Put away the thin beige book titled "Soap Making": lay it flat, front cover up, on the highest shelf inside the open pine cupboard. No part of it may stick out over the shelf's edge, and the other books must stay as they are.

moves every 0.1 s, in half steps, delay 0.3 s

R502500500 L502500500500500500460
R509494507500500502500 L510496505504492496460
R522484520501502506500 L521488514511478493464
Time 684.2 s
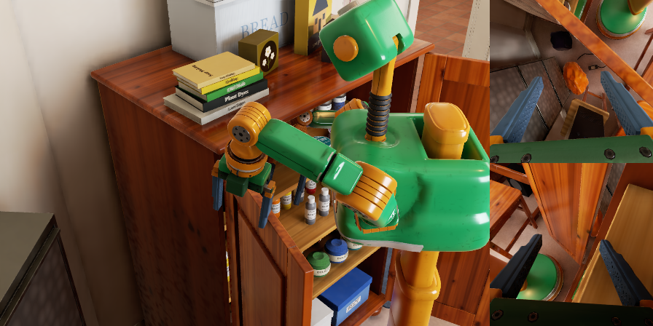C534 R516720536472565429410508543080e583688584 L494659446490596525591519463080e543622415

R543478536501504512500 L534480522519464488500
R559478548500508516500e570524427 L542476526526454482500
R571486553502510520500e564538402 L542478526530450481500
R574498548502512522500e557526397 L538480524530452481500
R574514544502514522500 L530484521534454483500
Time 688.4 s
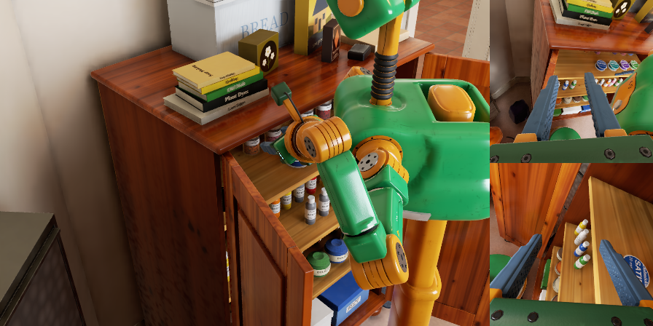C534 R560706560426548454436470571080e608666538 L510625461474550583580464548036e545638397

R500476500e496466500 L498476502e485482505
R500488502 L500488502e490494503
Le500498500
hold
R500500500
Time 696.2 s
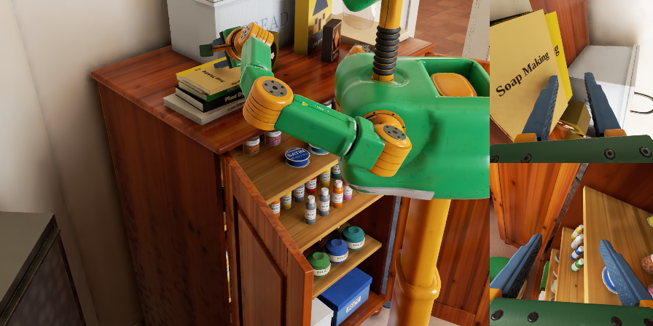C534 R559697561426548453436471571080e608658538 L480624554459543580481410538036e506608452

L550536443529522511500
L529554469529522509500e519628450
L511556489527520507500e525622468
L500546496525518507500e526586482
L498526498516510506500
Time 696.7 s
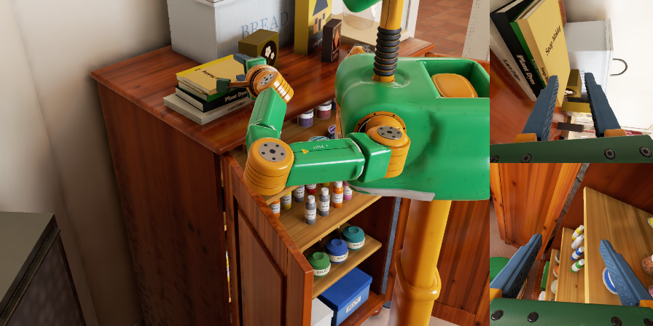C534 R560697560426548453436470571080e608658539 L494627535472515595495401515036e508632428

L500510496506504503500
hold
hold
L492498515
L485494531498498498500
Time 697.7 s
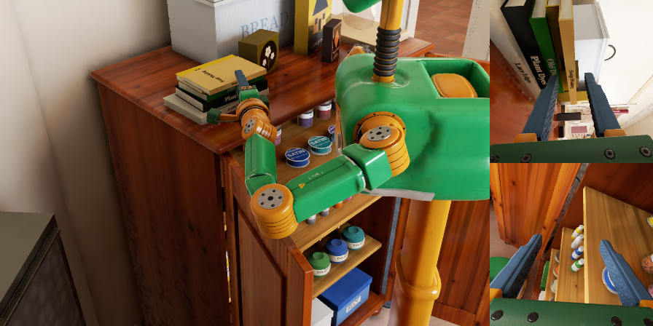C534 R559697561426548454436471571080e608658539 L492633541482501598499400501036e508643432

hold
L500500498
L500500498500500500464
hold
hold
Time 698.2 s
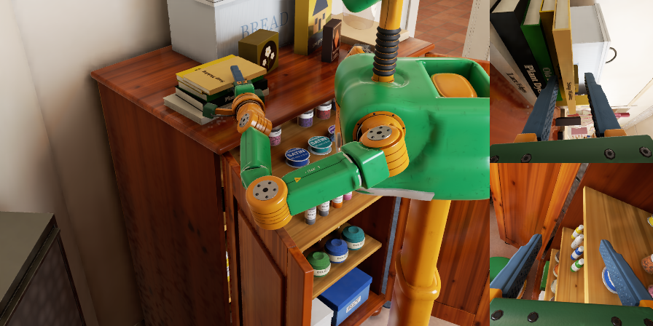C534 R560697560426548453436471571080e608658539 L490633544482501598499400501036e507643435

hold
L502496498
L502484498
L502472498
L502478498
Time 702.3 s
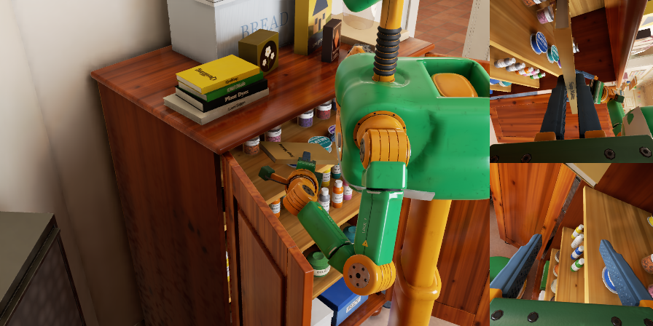C534 R560697561426548454436471571080e608658538 L529680529511519598519403517011e552679431

L478564536511470487500
L483556532509474489500
L483544532509480491500
L483530526507486495500
hold
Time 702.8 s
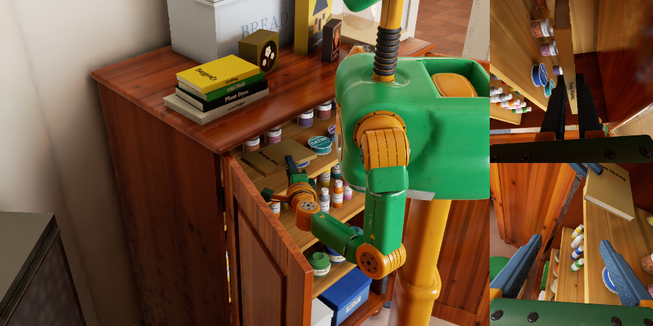C534 R560697561426548454436471571080e608658539 L521693544485503599504400504011e563682447

L496504500500498498500
hold
hold
hold
L496498500
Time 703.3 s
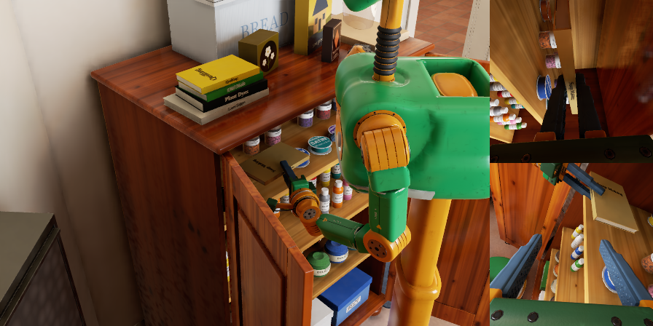C534 R560697561426548453436471571080e608658538 L519698549477499597500400499011e565682453

L494498499
hold
hold
hold
hold
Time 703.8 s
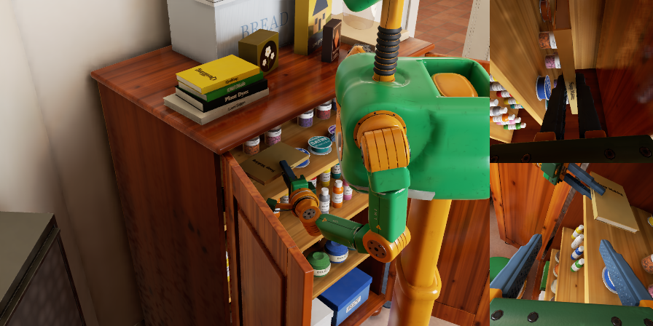C534 R560697561426548453436471571080e608658539 L519698549477499597500400499011e565682454

R500504498 L498504498
R498516498e500516502 L498516498e500516500
R498532498e500534500 L498532498e500534500
R498544498e500544502 L500546498e502544502
R498554498e498548502 L498554498e501544506
R500550498e498546502 L498550498e500542504
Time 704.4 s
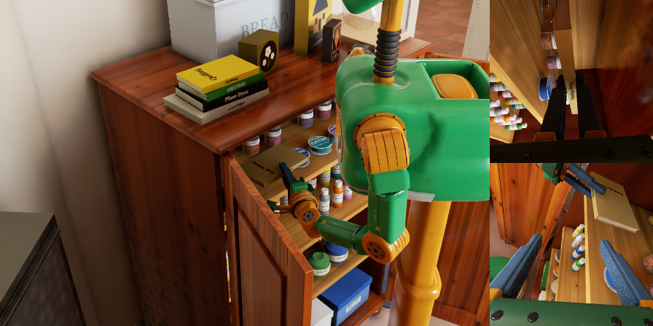C534 R560701561426548453436471571080e607661539 L518702548477499597500400499011e565685454

R500544498e500542502 L500544500e500542500
R500542498e500542500 L500542498e500542500
R498542498e500542500 L498540498e500542500
R498532498e502538500 L498532498e501542494
R500516498e504524500 Le501530494
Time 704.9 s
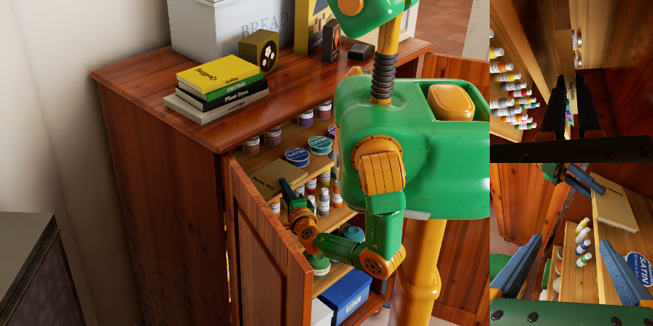C534 R560714561426548453436470571080e607673539 L518715549477499597500400499011e565697455

R500504498
hold
L500500498
hold
hold
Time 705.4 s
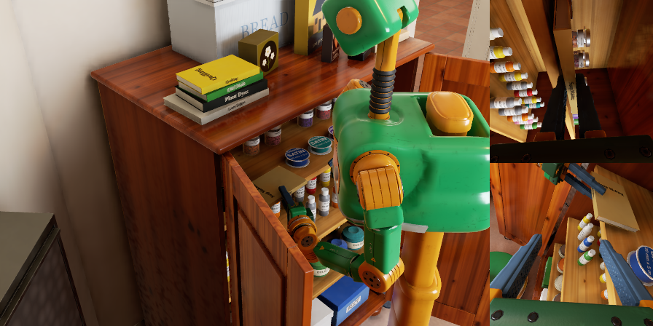C534 R560718560426548453436471571080e608678538 L518719549477499597500400499011e565703454

L498504498
L498508498
L500512498
L500512498
L500512498
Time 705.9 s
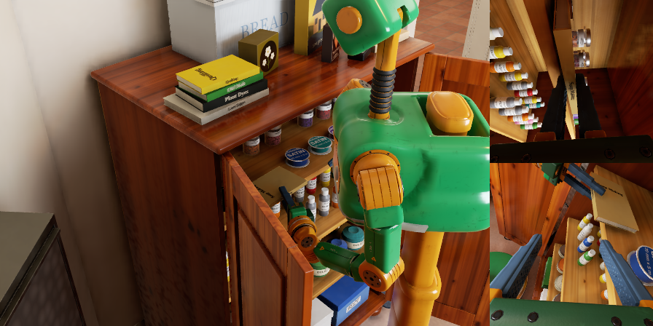C534 R560718561426548453436471571080e608679539 L518720549477499597500400499011e565703454

L498512498
L498500498500500500500
L498498498498500498500
hold
hold
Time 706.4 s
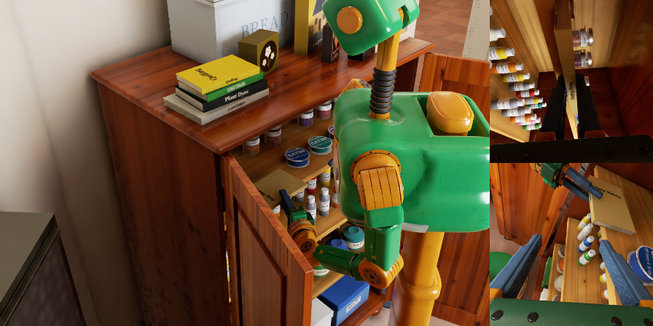C534 R560718560426548453436470571080e608679539 L519721548477498597502400499012e565702456

hold
hold
L498500498500500498519
hold
hold
hold
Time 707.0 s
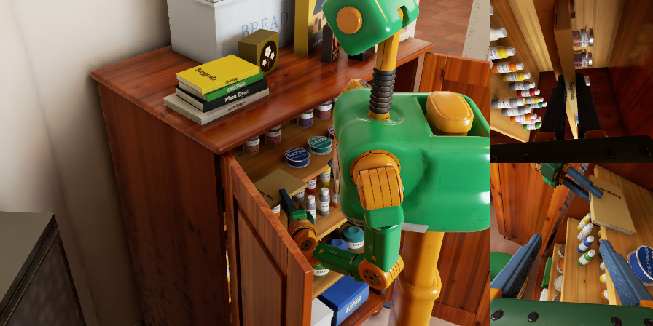C534 R560718561426548453436471571080e608679539 L518721548477499597501400499024e565703455

hold
L507500491
L518500478498500498500
L527498469496500498500
L531490467492500497500
L522478476490500497500
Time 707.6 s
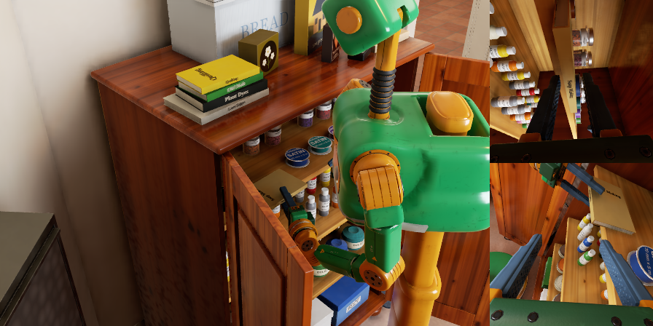C534 R560718561426548453436471571080e608679539 L520721547477500597500400500030e565703454

L507466493490500497500
L485468513
L467482529
L458494542
L455500546
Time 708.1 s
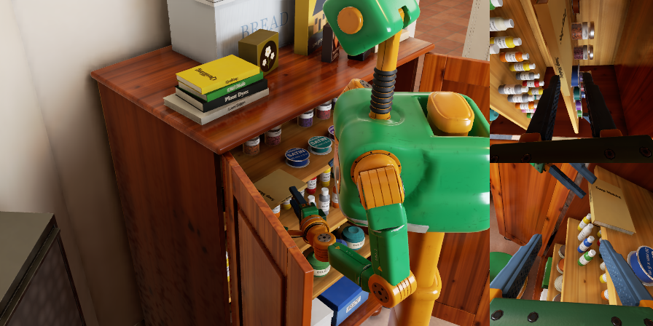C534 R560718560426548453436470571080e608679539 L525717542477509597498400509030e568702442

L455502546
L460502540
L478498518496500500500
L503488490492500497540
L528480463488500497540
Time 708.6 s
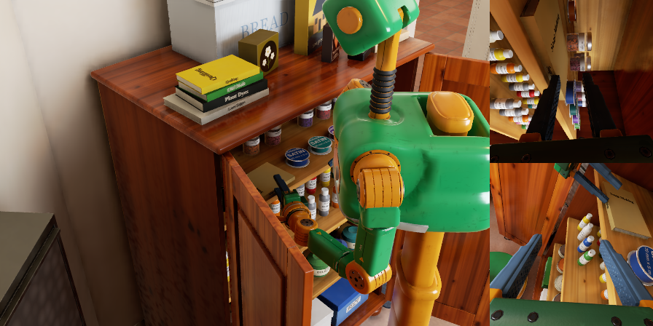C534 R560718561426548454436470571080e608679539 L514715555477508597497400508030e556703455

L540476444484500496535
L543484434482500496500
L539486434486500497500
L525492454490502497500
L510496481496502498500
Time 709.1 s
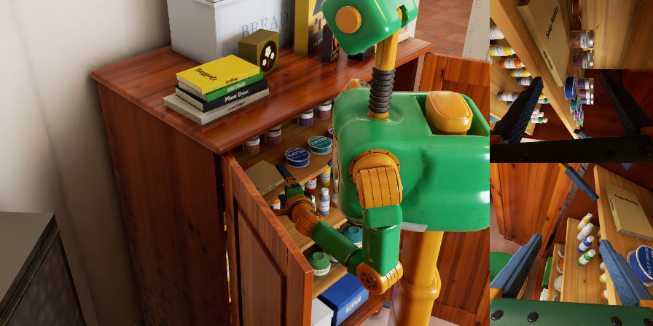C534 R560718561426548453436471571080e608679538 L519711545477522595495402521080e567702449

hold
hold
hold
hold
hold
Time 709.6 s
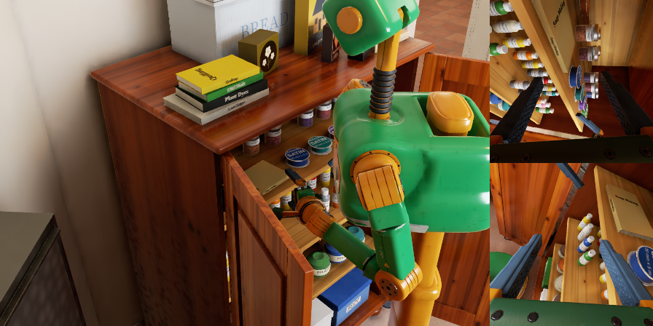C534 R560718561426548453436471571080e608679539 L523710540478526594493403525080e572701446

hold
hold
hold
hold
hold
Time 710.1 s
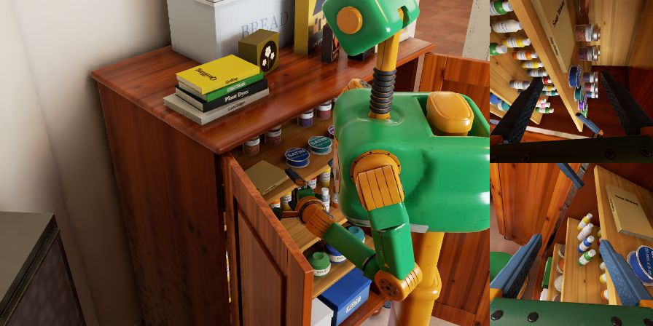C534 R560718560426548453436471571080e608679539 L523710539478526594493403525080e572701446

hold
hold
hold
hold
hold
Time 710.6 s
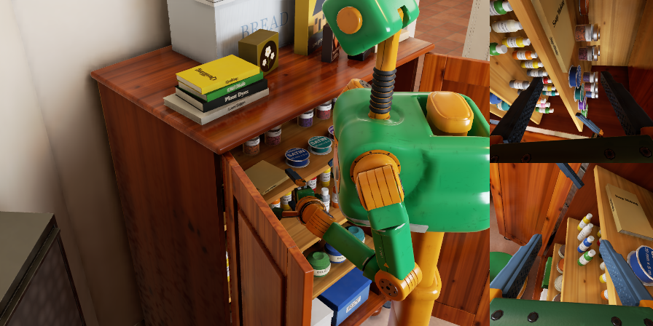C534 R560718560426548453436471571080e608679539 L523710539478526594493403525080e572701446

done
